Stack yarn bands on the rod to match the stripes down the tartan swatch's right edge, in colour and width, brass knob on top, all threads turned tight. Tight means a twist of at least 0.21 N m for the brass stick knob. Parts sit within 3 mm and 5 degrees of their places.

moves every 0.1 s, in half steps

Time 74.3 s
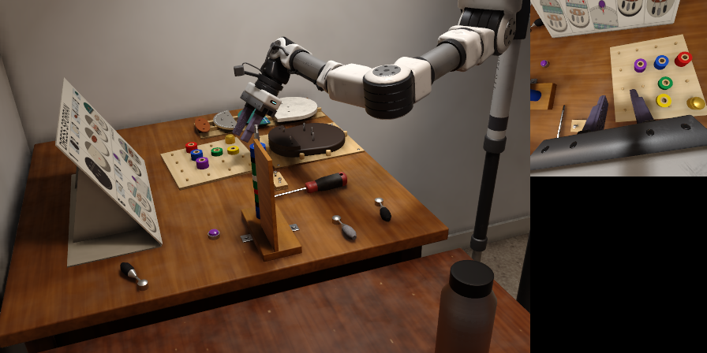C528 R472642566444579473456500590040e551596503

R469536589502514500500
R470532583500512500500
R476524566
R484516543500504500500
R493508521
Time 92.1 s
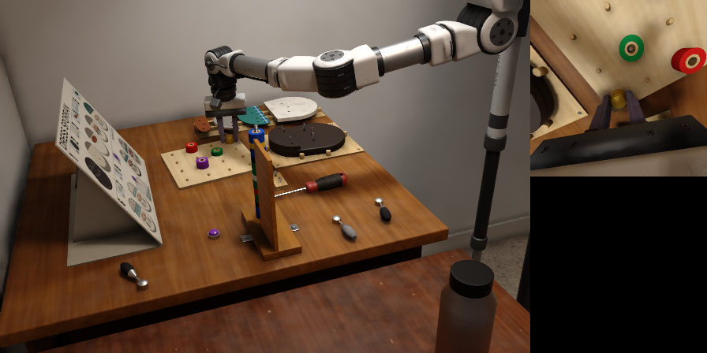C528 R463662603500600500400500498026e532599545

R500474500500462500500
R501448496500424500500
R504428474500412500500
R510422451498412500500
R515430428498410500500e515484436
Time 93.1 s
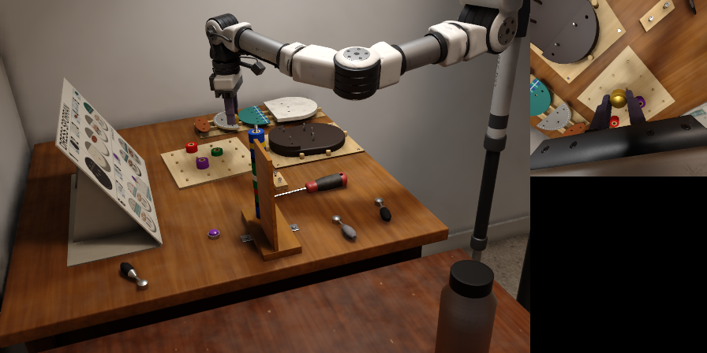C528 R470635573500600500492500400026e540591518

R522452407498412500500e541450430
R522452407498410500500
R520454406499410498500
R520456406499410498500e548446446
R520454406500410500500e549430450
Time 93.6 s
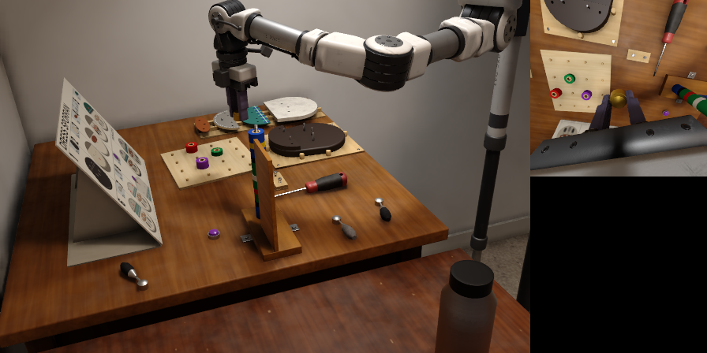C528 R476622548500600500569499428026e552579502

R522452407500412500500
R520454408499412498500
R518454406499410498500e547454468
R520454406498410500500e550444471
R522454407498412500500e547456474
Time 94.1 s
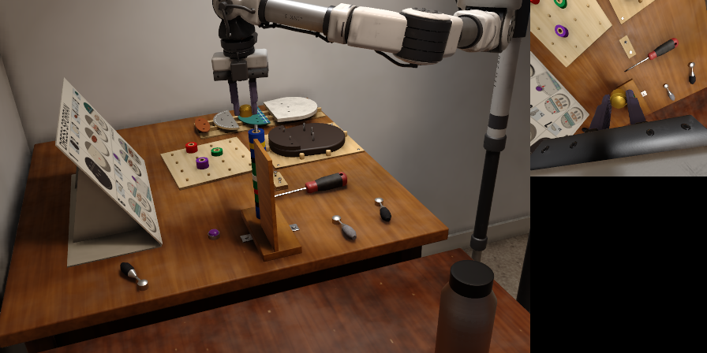C528 R481609522501600500600499504026e565565491

R520460406500412500500
R519470410500410500500
R515484428498410500500
R512496449498418500500
R506500475498450500500
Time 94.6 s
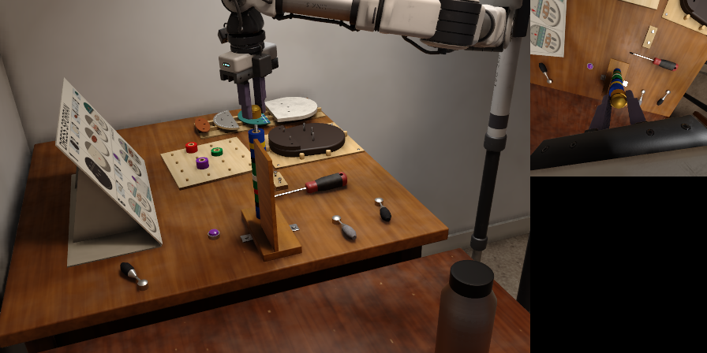C528 R486603501500600500565500576026e575559487

R502500492500482500500
hold
hold
R498510500500490500500
R498520500500480500500
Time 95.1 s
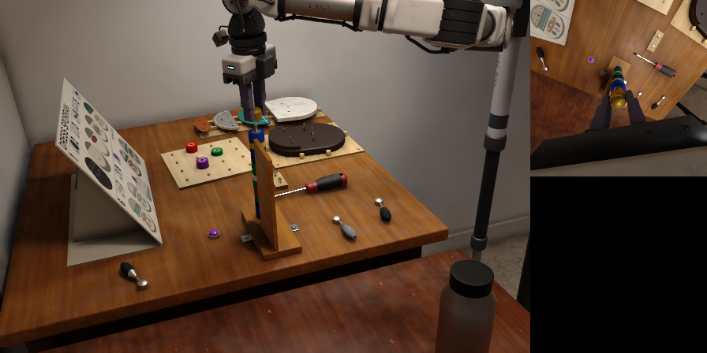C528 R487603499500600500557500582026e575560486

R500524502500476498500
R500522502500478500500
R500516500500486500500
R500510500500502500500
R498504500500546500500
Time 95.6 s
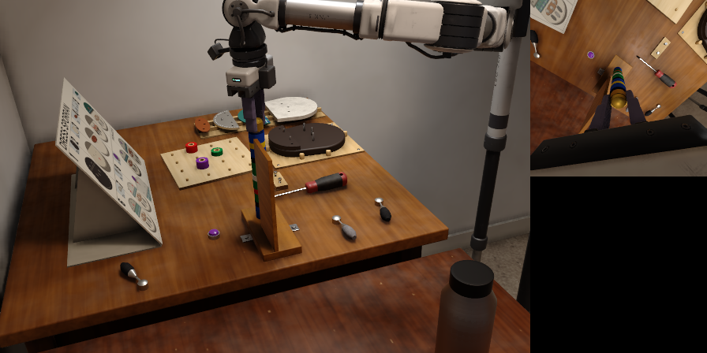C528 R487608499500600500544500590026e575561486

R498504500502590500500
R498504500502610500500
R498502501502614500500
R498502501502616500500e497522497
R498502501502616500500
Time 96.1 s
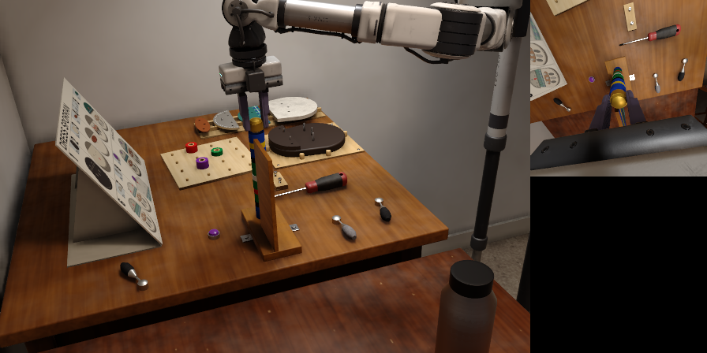C528 R487608499501600499599500516026e575564485

R498502500504614501500
R498502500504614501500
R498502500502616500500
R498502500502616500500
R498502501502614500500
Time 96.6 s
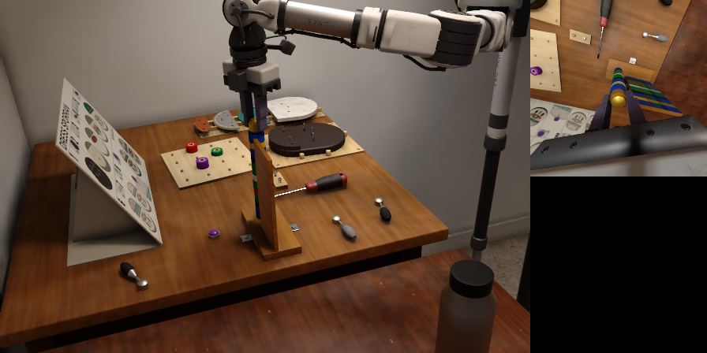C528 R487608499500600499561499421026e574567485

R498502500502614500500
R498502500502614500500
R498502500502614500500
R498502500502614500500e504486501
R498502500502614500500
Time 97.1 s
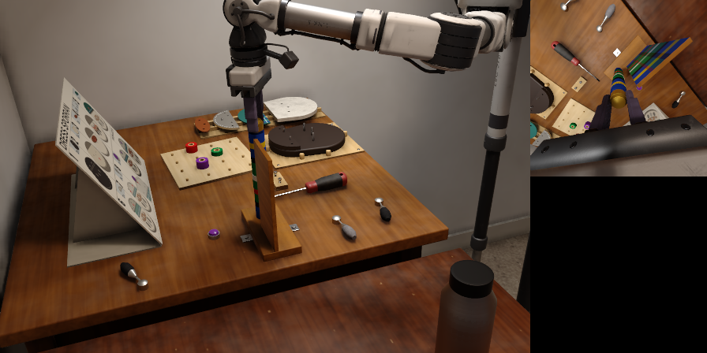C528 R487608499500600499461499408026e574567485

R498502500502614500500
R498502500504614501500
R498502500504614501500
R498502500502614500500
R498502500502614500500
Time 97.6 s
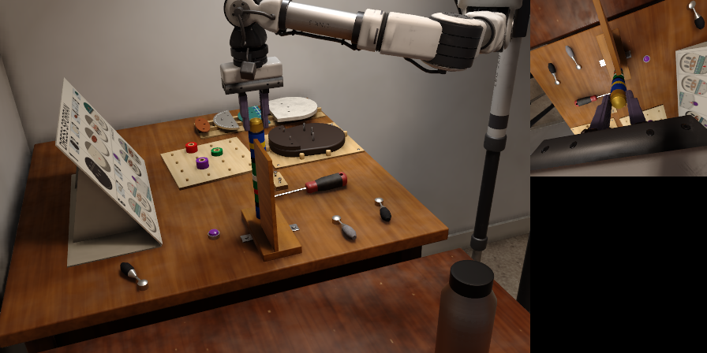C528 R487609500499600500402499479026e575568485

R498502500502614500500
R498502500502614500500e500486502
R498502500502614500500
R498502500502614500500
R498502500502614500500
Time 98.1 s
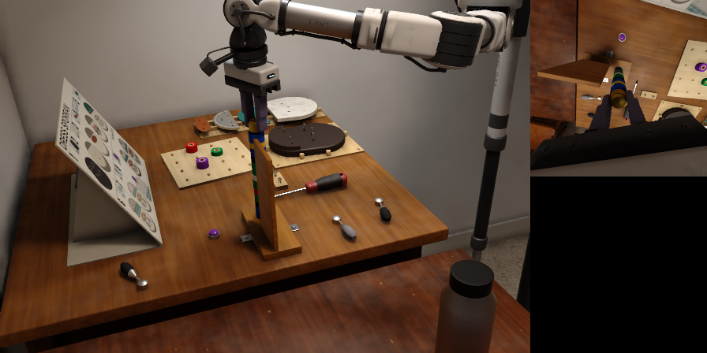C528 R487609499500600500443500582026e575568485

R498502500502614500500
R498502500502608500500
R498502500502568500500
R498502501502524500500
hold
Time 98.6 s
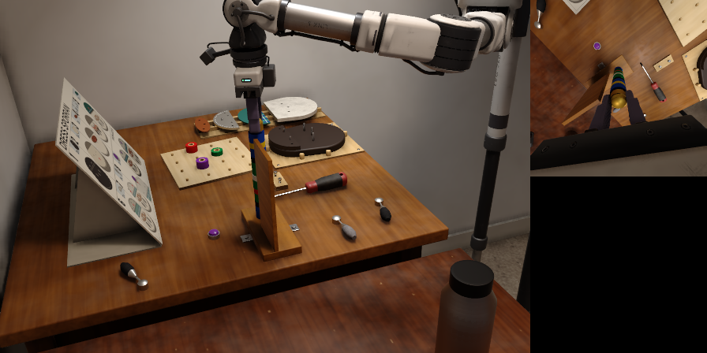C528 R487609499500600500512500599026e574569485

hold
R498504500502500500511
hold
hold
hold
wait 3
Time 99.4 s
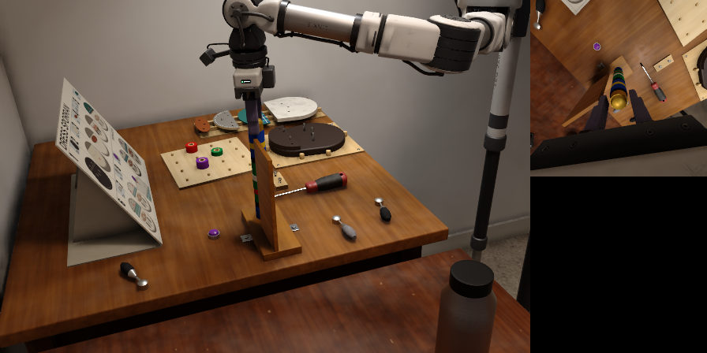C528 R486609499500600500512500599037e574569485

hold
R500498500500474500500
R500498500500430500500
R500500502500398500500
R500500500500388498500
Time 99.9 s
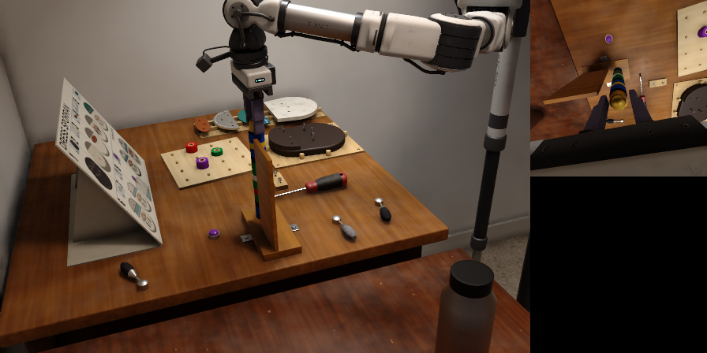C528 R486609500500600501458499591037e574568485

R500500500499386498500
R500502500498386500500
R500502500500388500500
R500500500500388500500
R500500500498386500500
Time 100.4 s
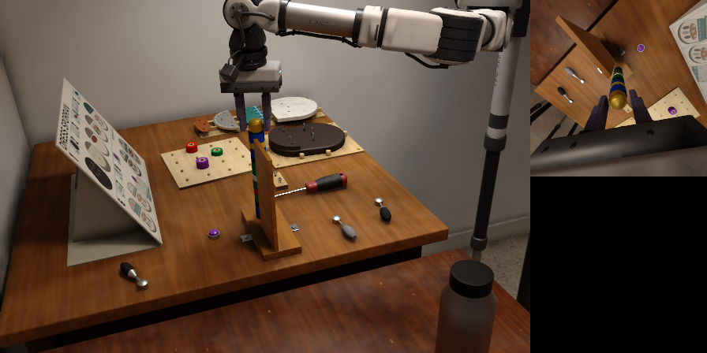C528 R486609500499600500400499507037e575566485

R500500500498386500500
R500500500500388500500
R500500500500388500500
R500502500500386498500
R500502500500386498500
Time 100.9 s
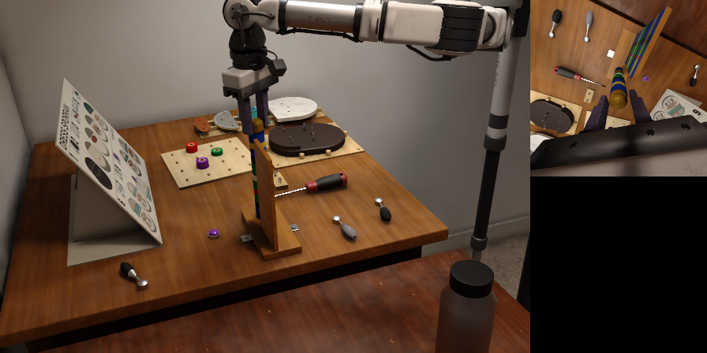C528 R486610500500600500446500416037e575562486

R500500500498386500500
R500500500498388500500
R502500500498388500500
R500500500498386500500
R500500500500386500500
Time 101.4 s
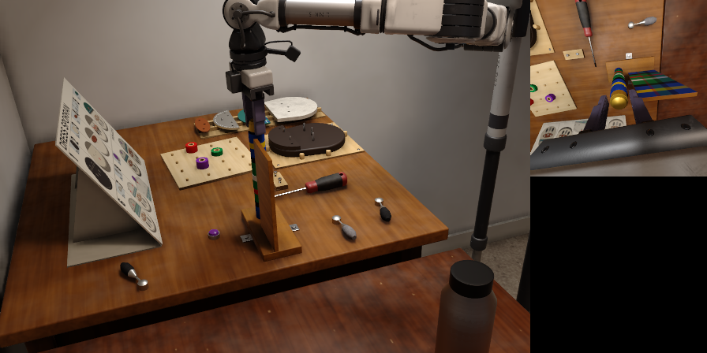C528 R486609500500600499548499412037e576558487

R500500500500388500500
R500500500498388500500
R500500500499386498500
R500502500500386498500
R500502500498386500500
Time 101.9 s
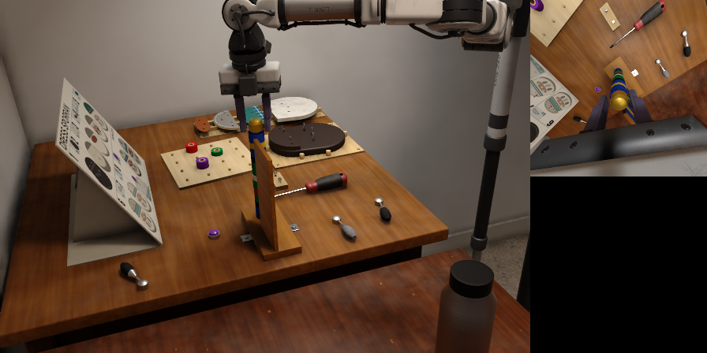C528 R486610499501600500600499499037e576553488

R500500500498388500500e501492502
R500498500498388500500e501510496
R500500500500386500463
R500502500500386498500
R500500500499412498500
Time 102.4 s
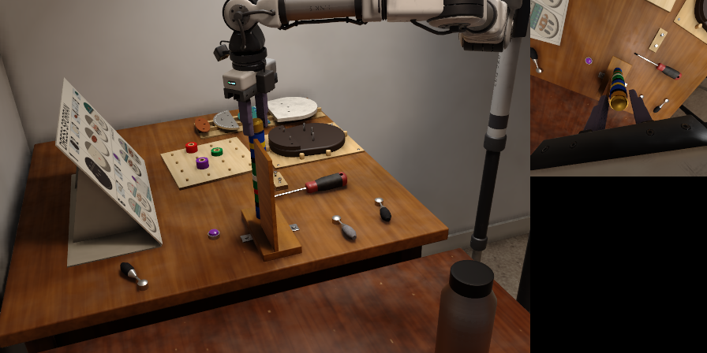C528 R486610499500600501558499581037e576551489

R500500500498458500500
R500500500500516500500
R500500500502570500500
R500500500502602500500
R500500500502612500500
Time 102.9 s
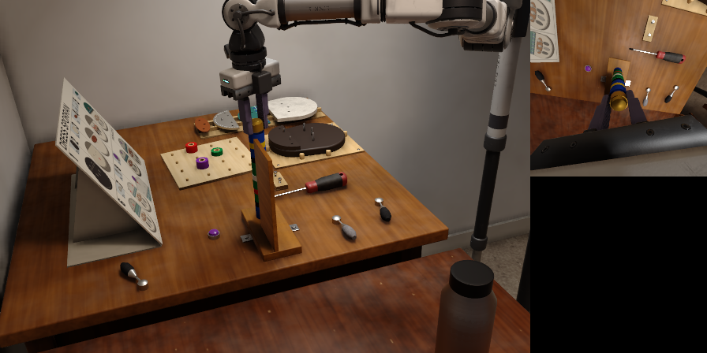C528 R486610500501600499584500555028e576552489

R500500500502614500500
R500500500502614500500
R498500500502614500500
R498500500502614500500
R498500500502612500500
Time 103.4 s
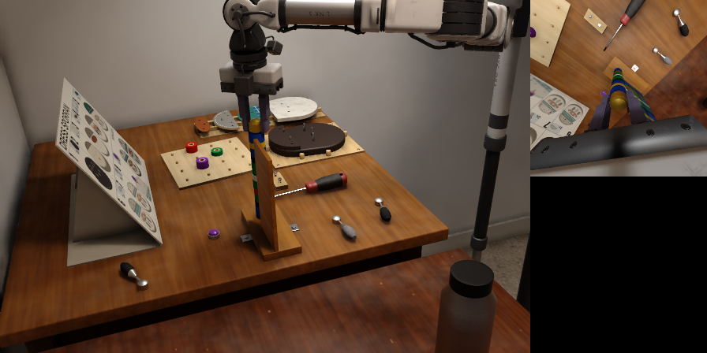C528 R487610500500600499588499453028e576557487

R498500500502612500500
R498500500502614500500
R496500499502614500500
R496500499502614500500
R496500499503614503500
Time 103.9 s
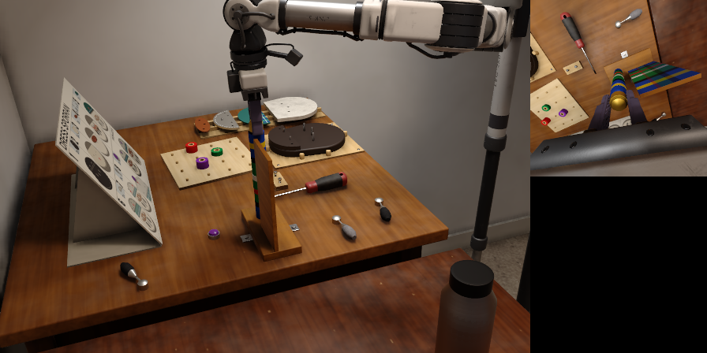C528 R487610499501600499512499401028e575561486

R496500501503612503500
R496500501502612500500
R496500501502614500500
R496500501504614501500
R496500501504614501500
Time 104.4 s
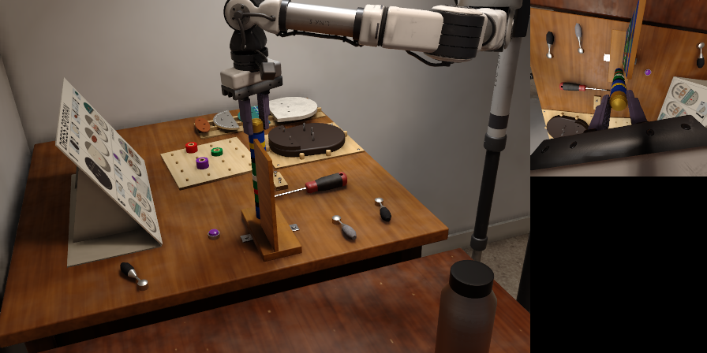C528 R487610499500600499413499450028e575565485

R498500501504614501500
R498500501502614500500
R498500501502612500500
R498500501502612500500
R498500501502614500500
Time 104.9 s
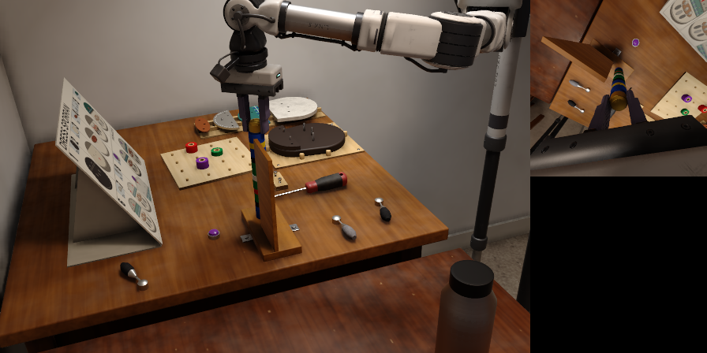C528 R487610499500600500414500551028e575567485

R500500502502614500500
R500500502502614500500
R500500502502614500500
R500500502504614501500
R500500502504588501500
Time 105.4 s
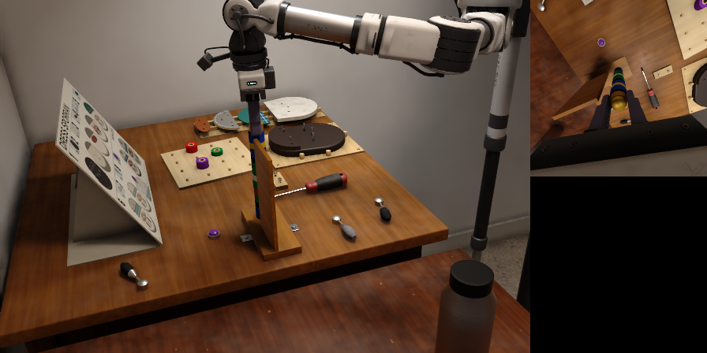C528 R486610499500600500502500600028e574569485

R500500500502542500500
hold
hold
R500500500502500500510
R500500500502500500509
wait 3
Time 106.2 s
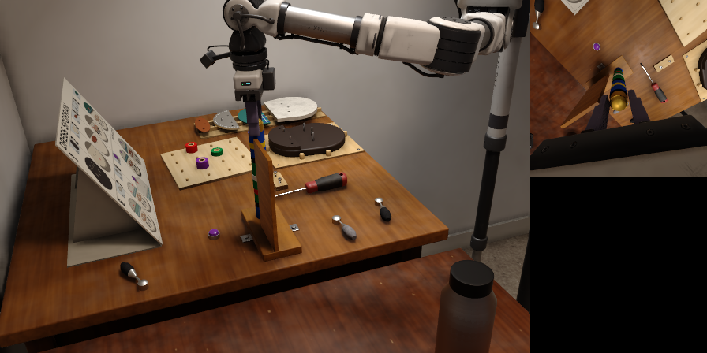C528 R486610499500600500512500599033e574570485

hold
R500500500500492500500
R500500500500452500500
R500500500500410498500
R500498500500392498500
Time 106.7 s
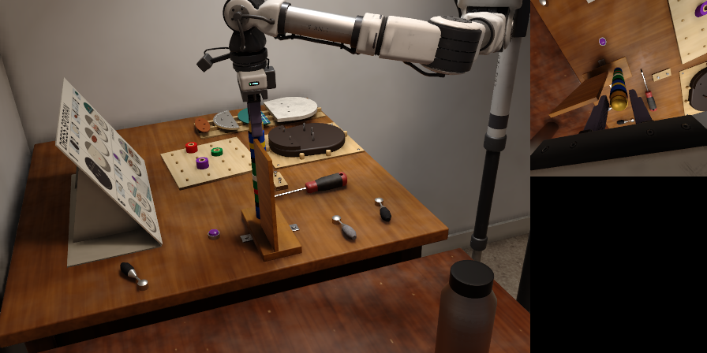C528 R486610499500600501477499597037e574569485

R500498502498388500500
R500500500498386500500
R500500500500386500500e502500499
R500500500500386500500
R500500500500388498500
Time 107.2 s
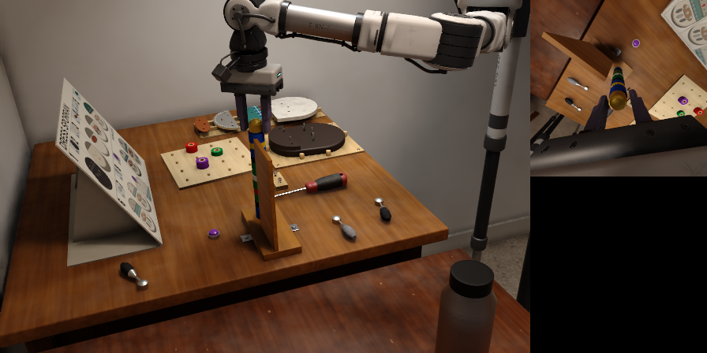C528 R486610500499600500404499527037e575568485

R500500500499388498500
R500498500498386500500
R500498500498386500500
R502500499500388500500
R500500500500388500500
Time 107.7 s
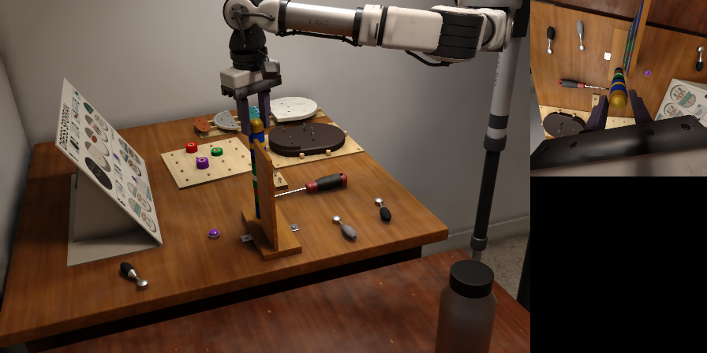C528 R486610499500600500429500429037e575564485

R500500500498386500500
R500500500498386500500
R502500500500388500500
R500498500500388500500e500492502
R500500500499386498500
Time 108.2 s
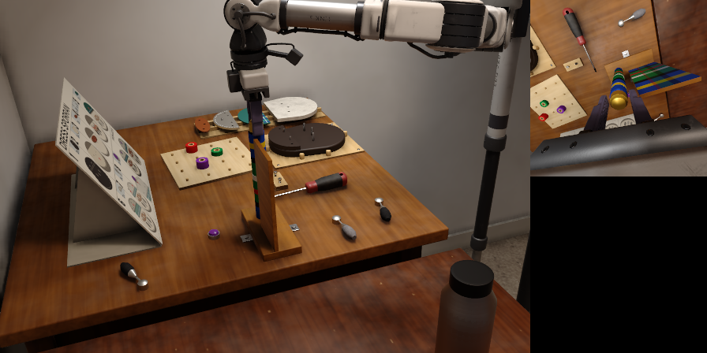C528 R487610499500600500527500404037e576561486

R500500500499386498500
R500500500498386500500
R502500500498388500500
R502498500500388500500
R500500500500386500500
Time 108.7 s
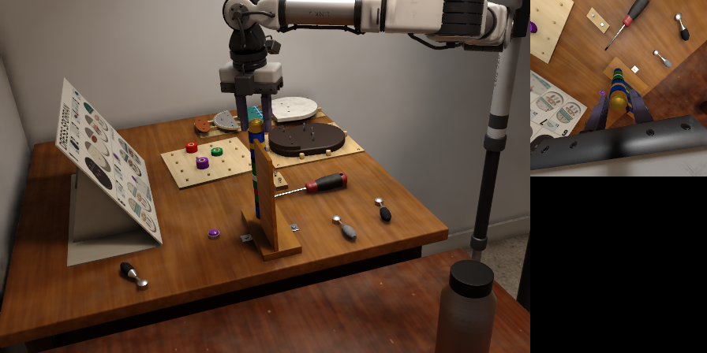C528 R487610500501600499595499467037e576557487

R500500500498386500500
R500500500499388498500
R500498500498388500463e501486504
R500500500498386500500
R500500500500394500500
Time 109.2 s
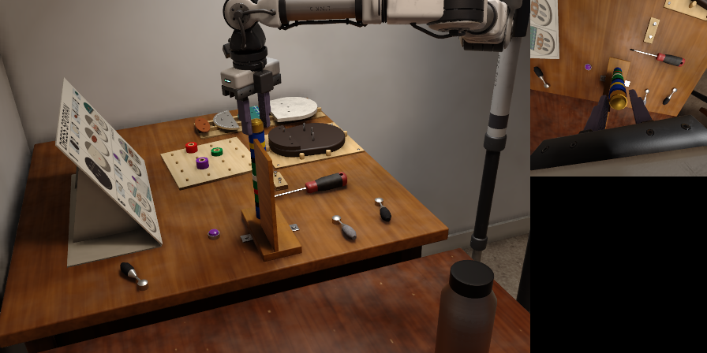C528 R487610499500600500566500575037e577552488

R500500500500434500500
R500500500500484500500
R502500500500544500500
R502500500502590500500
R502500500502610499500
